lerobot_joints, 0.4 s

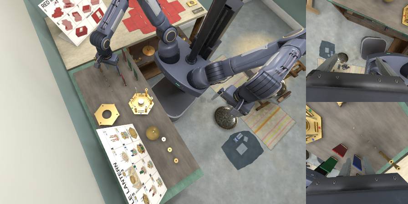R joints 18 24 23 92 -30 71 -15, 473 -267 158, 0 1 -100, 50 -87 -1, 34. L joints -26 -20 -21 103 -27 97 3, 266 341 304, 0 0 -100, 0 -100 0, 110. Torso joints 476. Base. Camera 662 223 908, -27 -20 -94, -70 71 5
{"right_j1.pos": 18.1, "right_j2.pos": 23.5, "right_j3.pos": 23.4, "right_j4.pos": 91.8, "right_j5.pos": -30.4, "right_j6.pos": 70.7, "right_j7.pos": -15.1, "right_grip.pos": 31, "left_j1.pos": -26.0, "left_j2.pos": -19.9, "left_j3.pos": -21.0, "left_j4.pos": 102.9, "left_j5.pos": -27.2, "left_j6.pos": 97.3, "left_j7.pos": 3.2, "left_grip.pos": 100, "t1.pos": 476.3, "forward.pos": 0.0, "left.pos": 0.0, "turn_left.pos": 0.0}

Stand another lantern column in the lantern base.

{"right_j1.pos": 27.5, "right_j2.pos": 27.7, "right_j3.pos": 21.8, "right_j4.pos": 80.6, "right_j5.pos": -30.9, "right_j6.pos": 73.0, "right_j7.pos": -29.1, "right_grip.pos": 31, "left_j1.pos": -26.0, "left_j2.pos": -19.9, "left_j3.pos": -20.9, "left_j4.pos": 102.9, "left_j5.pos": -27.2, "left_j6.pos": 97.4, "left_j7.pos": 3.2, "left_grip.pos": 100, "t1.pos": 476.2, "forward.pos": 0.0, "left.pos": -0.2, "turn_left.pos": 0.0}
